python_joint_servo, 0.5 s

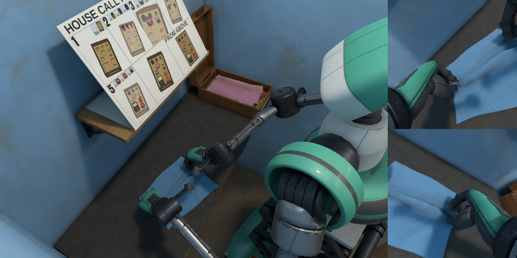R joints 65 -5 -90 84 19 -87 94, 426 192 28, 1 8 -100, 100 -2 1, 17, tips 16 34 121, 23 66 124, 6 67 123, -10 41 62, -21 40 56. L joints -17 36 22 118 45 -60 1, 417 386 21, 5 -8 -100, -100 1 -5, 0, tips 14 -38 125, 24 -49 125, 7 -50 125, -10 -43 56, -22 -42 51. Torso joints 236. Base. Camera 29 568 912, 47 -45 -76, -72 -70 -3
right.servo_j([1.131, -0.095, -1.567, 1.467, 0.336, -1.512, 1.632])
right.gripper.move(0.017)
right.move_thumb(0.016, 0.034, 0.121)
right.move_index(0.023, 0.066, 0.124)
right.move_middle(0.006, 0.067, 0.123)
right.move_ring(-0.010, 0.041, 0.062)
right.move_little(-0.021, 0.040, 0.056)
left.servo_j([-0.305, 0.629, 0.381, 2.064, 0.792, -1.049, 0.014])
left.gripper.move(0.000)
left.move_thumb(0.014, -0.038, 0.125)
left.move_index(0.024, -0.049, 0.125)
left.move_middle(0.007, -0.050, 0.125)
left.move_ring(-0.010, -0.043, 0.056)
left.move_little(-0.022, -0.042, 0.051)
torso.move(0.236)
base.move(0.000, 0.000, 0.000)

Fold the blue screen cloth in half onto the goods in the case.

right.servo_j([1.154, -0.087, -1.555, 1.470, 0.329, -1.494, 1.603])
right.gripper.move(0.030)
right.move_thumb(0.015, 0.024, 0.124)
right.move_index(0.024, 0.070, 0.125)
right.move_middle(0.006, 0.070, 0.125)
right.move_ring(-0.010, 0.040, 0.065)
right.move_little(-0.022, 0.040, 0.059)
left.servo_j([-0.305, 0.629, 0.381, 2.063, 0.792, -1.048, 0.013])
left.move_thumb(0.017, -0.059, 0.117)
left.move_index(0.021, -0.039, 0.121)
left.move_middle(0.006, -0.042, 0.121)
left.move_little(-0.021, -0.042, 0.051)
